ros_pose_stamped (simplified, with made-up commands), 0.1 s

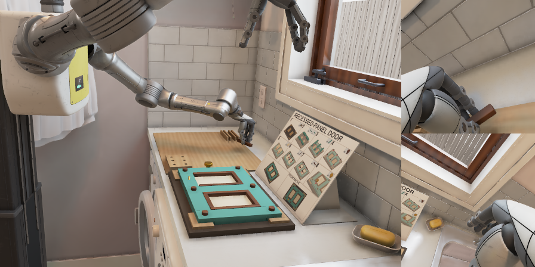R 627 -315 528, 0 0 -100, 99 -10 0, 104, tips 9 -10 133, 25 112 135, 7 113 135, -11 113 131. L 741 444 64, 4 3 -100, -84 -54 -5, 8, tips 16 -36 135, 25 -60 136, 7 -61 135, -11 -60 131. Base. Camera 423 -1147 560, 7 96 -28, 100 -6 5
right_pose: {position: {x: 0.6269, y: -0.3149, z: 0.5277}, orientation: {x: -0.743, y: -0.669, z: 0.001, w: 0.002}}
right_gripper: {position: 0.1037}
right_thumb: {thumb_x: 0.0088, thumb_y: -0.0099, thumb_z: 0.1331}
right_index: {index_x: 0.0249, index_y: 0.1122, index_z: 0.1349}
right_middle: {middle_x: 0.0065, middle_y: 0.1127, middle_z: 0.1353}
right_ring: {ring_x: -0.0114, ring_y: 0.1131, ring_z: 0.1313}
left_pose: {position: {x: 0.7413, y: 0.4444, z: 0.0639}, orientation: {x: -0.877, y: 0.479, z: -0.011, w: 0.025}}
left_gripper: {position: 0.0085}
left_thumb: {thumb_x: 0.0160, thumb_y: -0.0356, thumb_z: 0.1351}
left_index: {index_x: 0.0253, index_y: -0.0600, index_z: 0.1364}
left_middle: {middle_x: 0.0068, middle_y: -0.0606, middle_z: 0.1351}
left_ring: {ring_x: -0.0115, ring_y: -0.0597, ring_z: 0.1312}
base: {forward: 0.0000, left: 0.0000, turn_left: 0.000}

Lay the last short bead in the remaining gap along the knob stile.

right_pose: {position: {x: 0.6257, y: -0.3158, z: 0.5280}, orientation: {x: -0.743, y: -0.669, z: 0.001, w: 0.001}}
left_pose: {position: {x: 0.7199, y: 0.4034, z: 0.0878}, orientation: {x: -0.855, y: 0.518, z: -0.012, w: 0.024}}
left_gripper: {position: 0.0000}
left_thumb: {thumb_x: 0.0180, thumb_y: -0.0567, thumb_z: 0.1281}
left_index: {index_x: 0.0228, index_y: -0.0474, index_z: 0.1318}
left_middle: {middle_x: 0.0065, middle_y: -0.0571, middle_z: 0.1340}
left_ring: {ring_x: -0.0113, ring_y: -0.0566, ring_z: 0.1302}
base: {forward: -0.0001, left: 0.0000, turn_left: 0.000}
